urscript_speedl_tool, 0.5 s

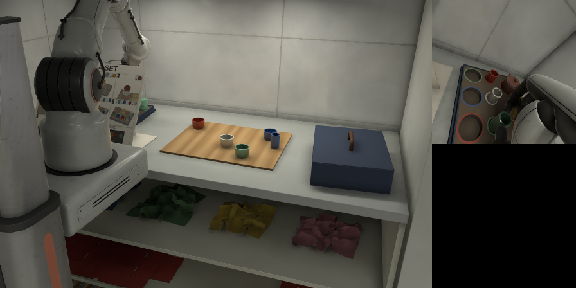R -395 529 1607, -2 100 3, -67 -3 74, 14, tips 25 41 155, 25 89 157, 9 63 92, -14 60 81, -31 58 74. Base. Camera 580, 0 40 92, 100 0 0

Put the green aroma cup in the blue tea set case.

speedl(in_tool([0.001, 0.000, 0.026, 0.00, 0.00, 0.00]), a=5)
rq_move(255)
set_thumb([-0.001, -0.004, 0.001])
set_index([-0.001, 0.003, 0.001])
set_middle([0.000, 0.000, 0.000])
set_ring([0.000, 0.000, 0.000])
set_little([0.000, 0.000, 0.000])
set_base([0.000, 0.000, 0.000])
